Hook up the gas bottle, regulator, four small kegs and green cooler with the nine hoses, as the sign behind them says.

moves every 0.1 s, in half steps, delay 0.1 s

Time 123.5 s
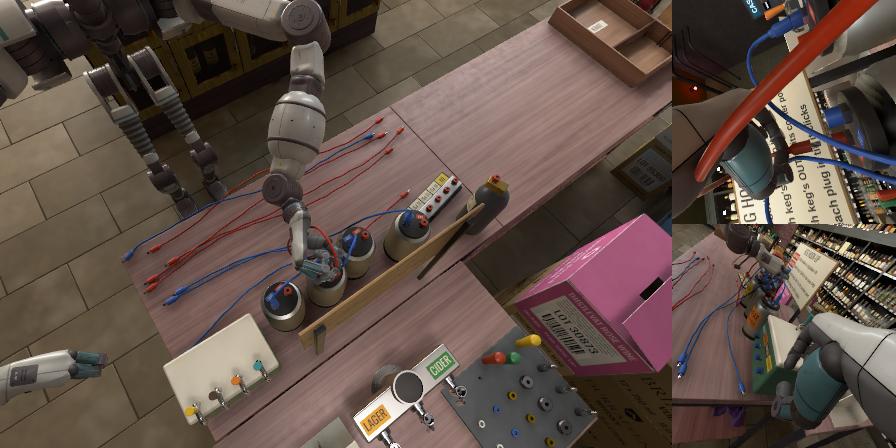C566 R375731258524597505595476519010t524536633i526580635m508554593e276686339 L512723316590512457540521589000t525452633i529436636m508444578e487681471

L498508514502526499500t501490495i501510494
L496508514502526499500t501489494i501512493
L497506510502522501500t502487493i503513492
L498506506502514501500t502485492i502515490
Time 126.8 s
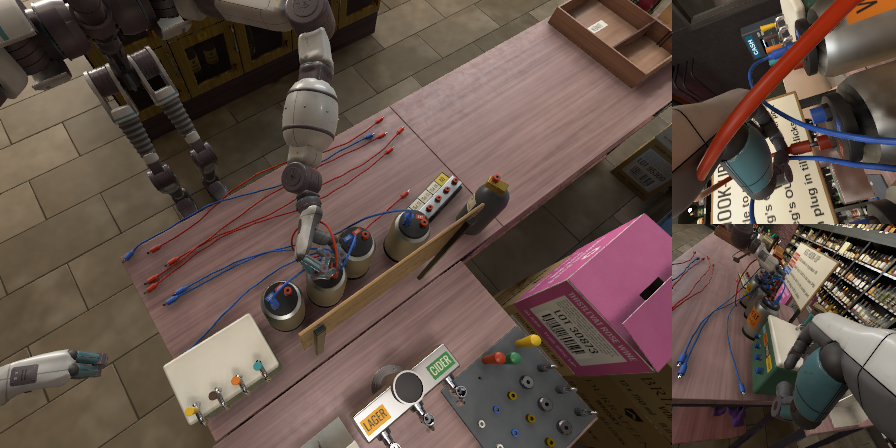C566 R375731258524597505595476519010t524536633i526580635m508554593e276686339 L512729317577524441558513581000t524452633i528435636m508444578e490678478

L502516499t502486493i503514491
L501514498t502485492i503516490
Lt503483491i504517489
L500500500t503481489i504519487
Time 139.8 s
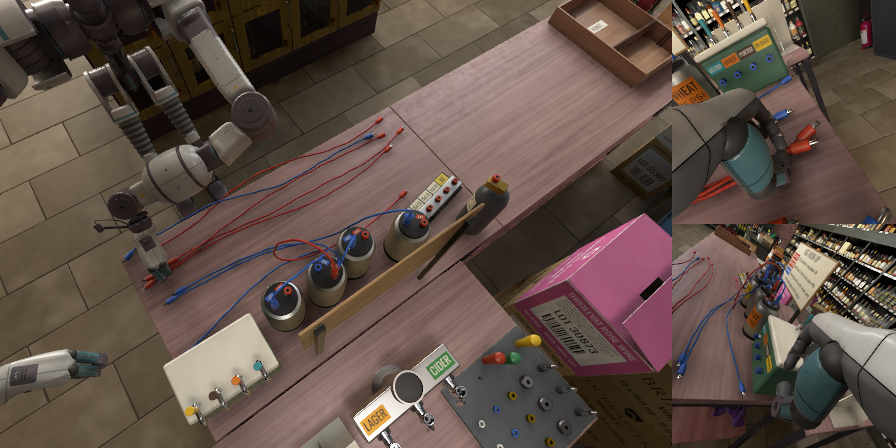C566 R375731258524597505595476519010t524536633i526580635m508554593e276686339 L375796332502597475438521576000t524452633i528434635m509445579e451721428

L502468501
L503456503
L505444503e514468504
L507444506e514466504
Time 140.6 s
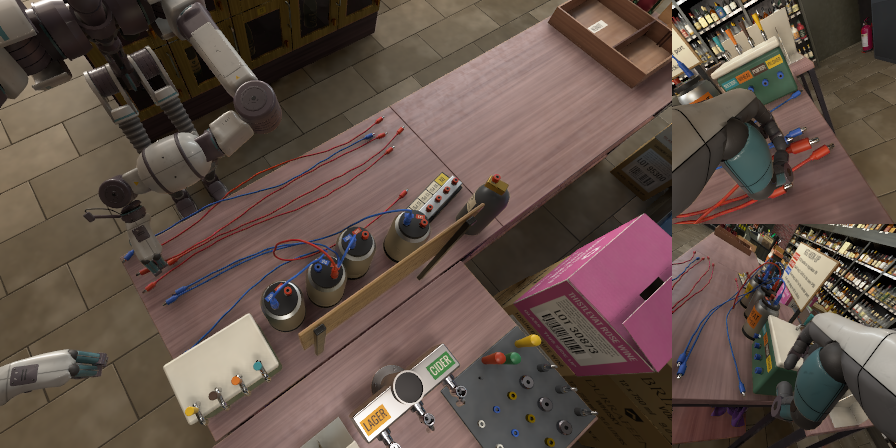C566 R375731258524597505595476519010t524536633i526580635m508554593e276686339 L377780333502597475438521576000t525452633i528434635m509445579e455711429

hold
hold
L500500500
L500498500
L502490501499502496500
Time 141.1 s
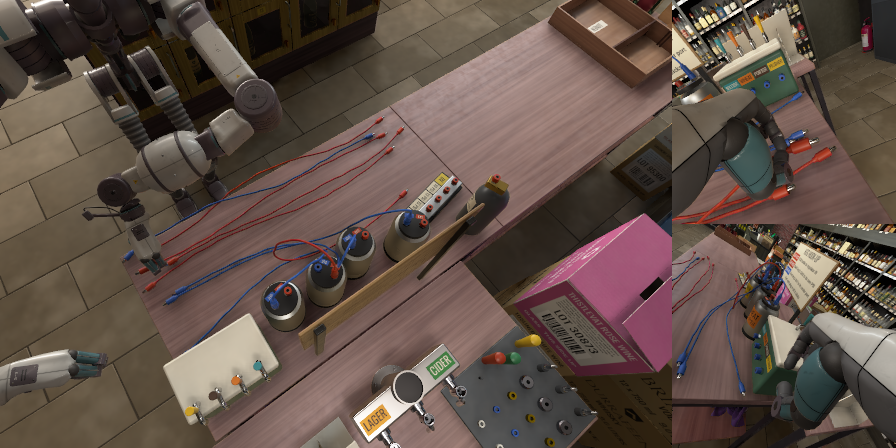C566 R375731258524597505595476519010t524536633i526580635m508554593e276686339 L377779333502597476438520576000t525452633i528434635m509445579e456711429

L506478502496506493500
L510460501495512488500
L514442502492516481500e515446506
L518424503492520477500e518426509
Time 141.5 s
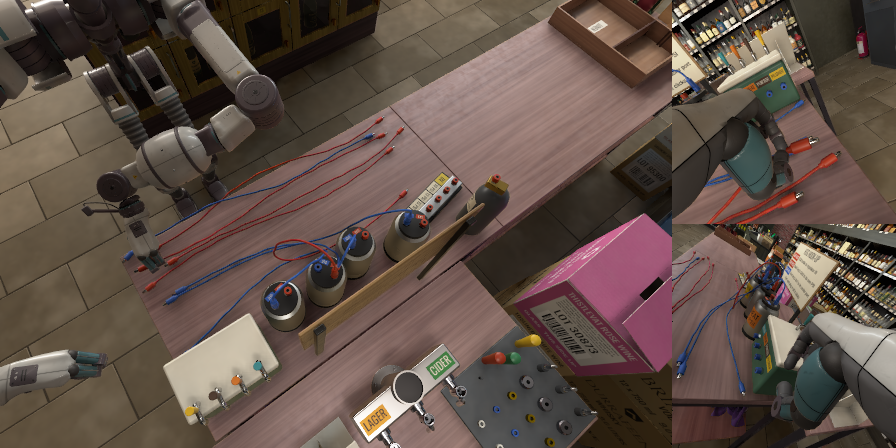C566 R375731258524597505595476519010t524536633i526580635m508554593e276686339 L379773333507596472444527579000t525452633i528434635m509445579e457707430

L520416503491524473500e523424516
L522412504489526472500e522422520
L522414504489524472500e524422525
L520424503490522475500e522428526
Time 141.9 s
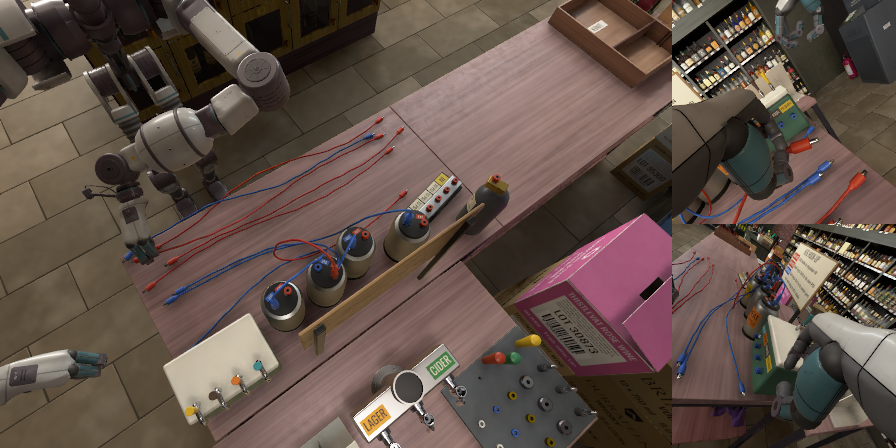C566 R375731258524597505595476519010t524536633i526580635m508554593e276686339 L384755334520591462465542584000t525452633i528434635m509445579e461692433

L518432503493518480500e518440525
L512452501494514484500
L508472502496510491500
L504486499
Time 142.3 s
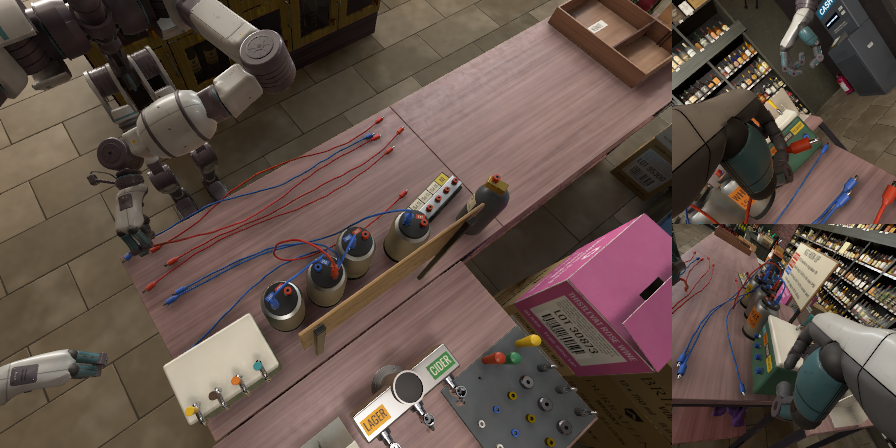C566 R375731258524597505595476519010t524536633i526580635m508554593e276686339 L387743334527585455482551584000t525452633i528434635m509445579e465679437

L502494499
hold
hold
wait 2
B504505500
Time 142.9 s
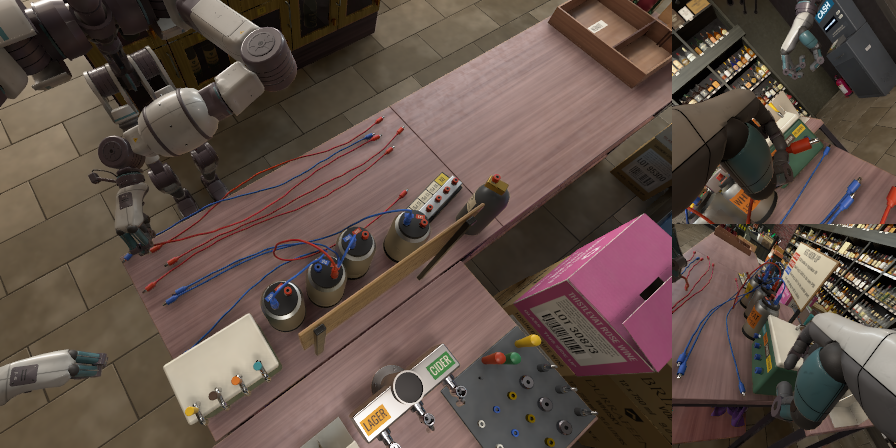C566 R375731258524597505595476519010t524536633i526580635m508554593e276686339 L388741334527585454483551584000t525452633i528434635m509445579e466678439

B511512499
B519521499
L509504498500500500500 B524527499
B527531499
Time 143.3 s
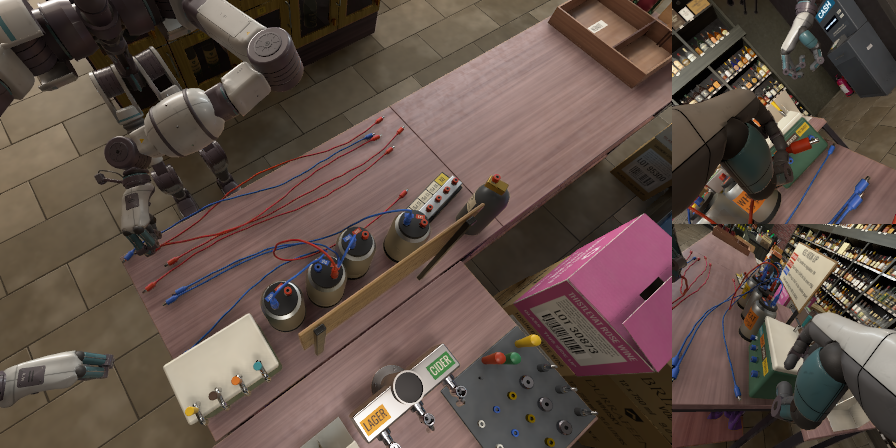C566 R381731257524597505595475519010t524536633i526580635m508554593e282686338 L394741333527584454483551584000t525452633i528434635m509445579e471678438

B527531498
L499498502 B524527498
B518521498
B511513499
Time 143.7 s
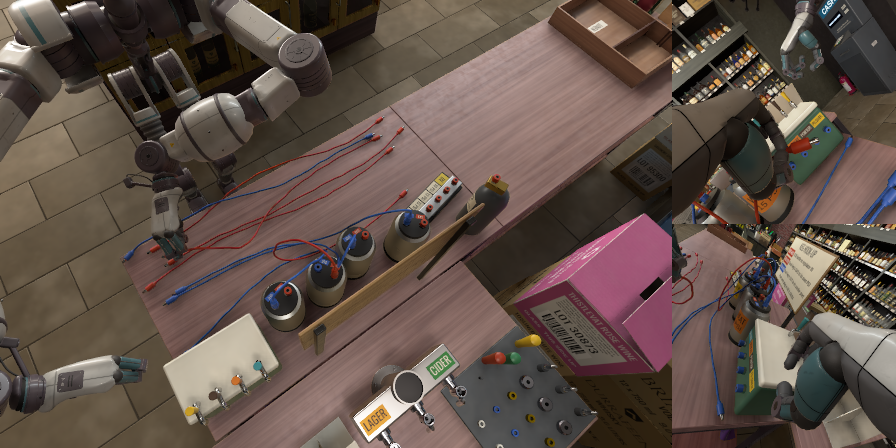C566 R398731256524597505595476518010t524536633i526580635m508554593e298686337 L411742331527585454484551584000t525452633i528434635m509445579e488678436

hold
hold
hold
hold
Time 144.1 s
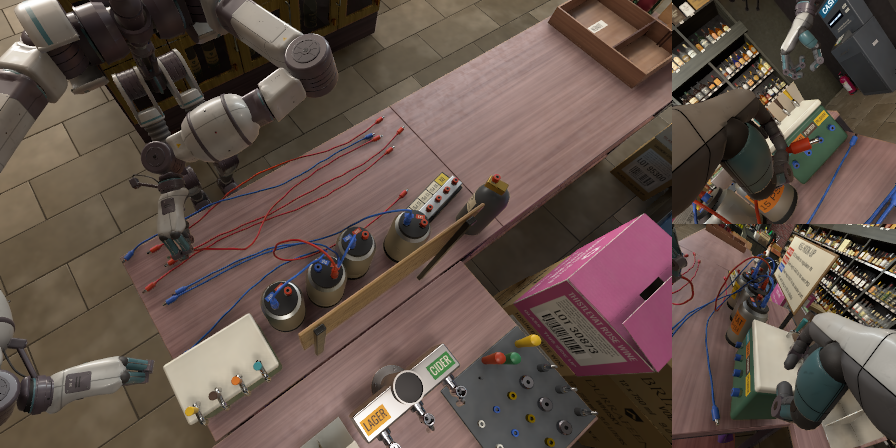C566 R400731256524597505595476518010t524536633i526580635m508554593e302686337 L413741331527584454484551584000t525452633i528434635m509445579e492679435

hold
hold
hold
hold
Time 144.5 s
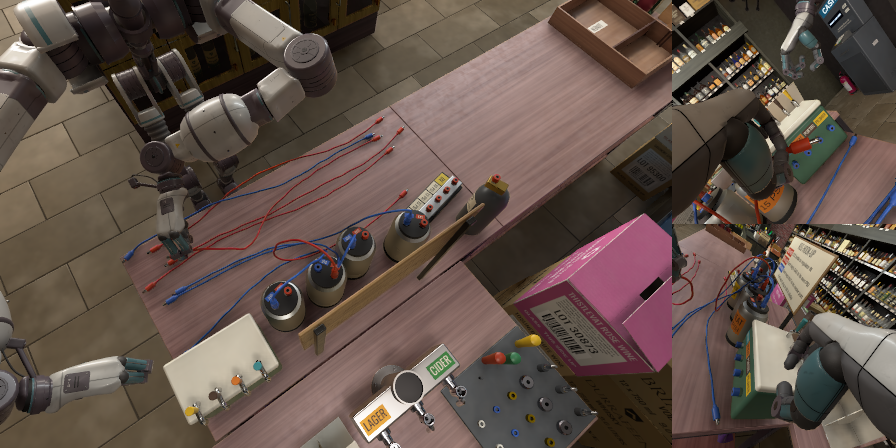C566 R400731256524597505595476518010t524536633i526580635m508554593e302686337 L413742331527585454484551584000t525452633i528434635m509445579e492678435

hold
L508492502499502498500
L519482505497504495500
L538468512496508491500
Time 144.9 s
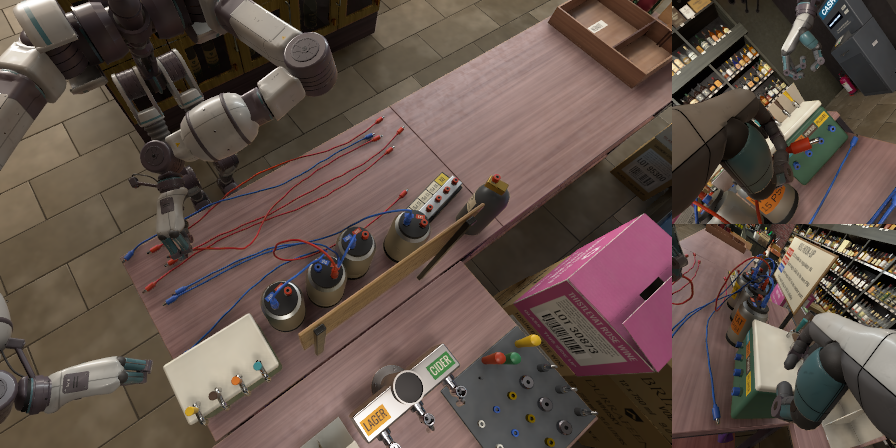C566 R399731255524597505595476518010t524536633i526580635m508554593e302686337 L414740331528584453485552584000t525452633i528434635m509445579e492678436

L553454518495514486500e539462556
L567440522492518481500e548448577
L574430526491518479500e551442590
L580428527492520477500e552452600
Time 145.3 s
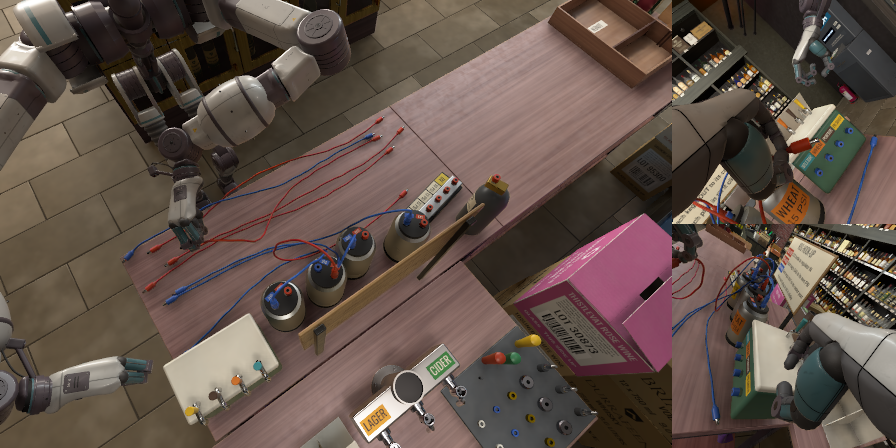C566 R400731255524597505595476518010t524536633i526580635m508554593e302686337 L426730334532578446500557582000t525452633i528434635m509445579e500671447

L582430528492520477500e549458606
L584432526491520479500e547466612
L588442527491520479500e543480613
L592452528492520477500e542490616
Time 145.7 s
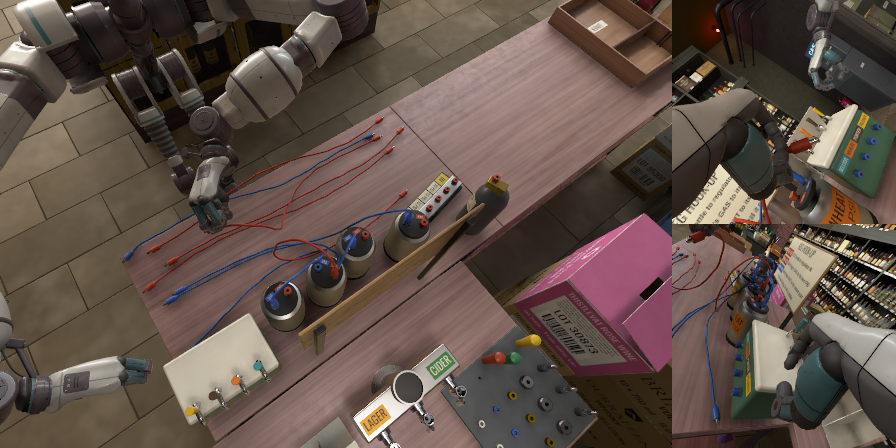C566 R400731256524597505595476518010t524536633i526580635m508554593e302686337 L443715339535569436521560577000t525452633i528434635m509445579e510662468

L598462530492520477500e538500617
L603470531491520479500e535516619
L605478532491520479500e532530616
L608478530491520479500e525534610
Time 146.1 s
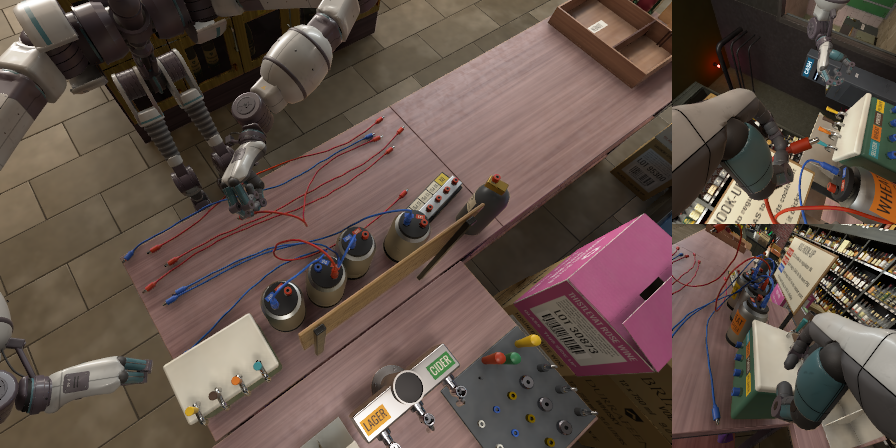C566 R399731256524597505595476518010t524536633i526580635m508554593e302686337 L464707345536558427542560568000t525452633i528434635m509445579e518661492

L608478530491520479500
R500500500 L608480530492520477500
L603486531492520477500
L592494526492518481500
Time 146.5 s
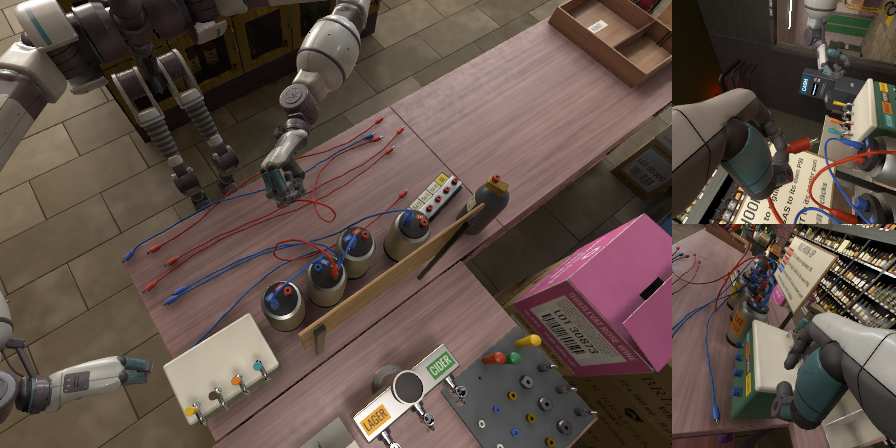C566 R400731256524597505595476518010t524536633i526580635m508554593e302686337 L486702351534547419560556557000t525452633i528434635m509445579e523670514

L577498522493514486500
L568498518495512486500
L564498517495512486500
L564500517495512488500
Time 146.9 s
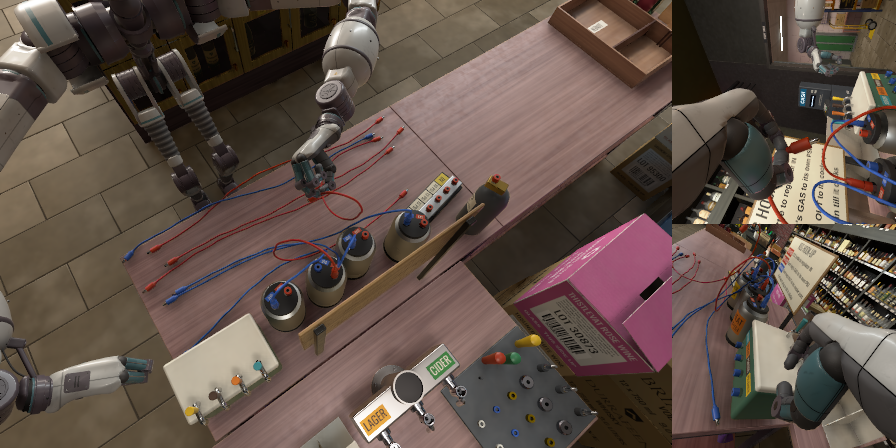C566 R400731256524597505595476518010t524536633i526580635m508554593e302686337 L503700355529539413573550547000t525452633i528434635m509445579e525688527

L563502519495510488500
L569502520493512486500
L585500524492516481500e495560511
L603504527491518479500e495554503
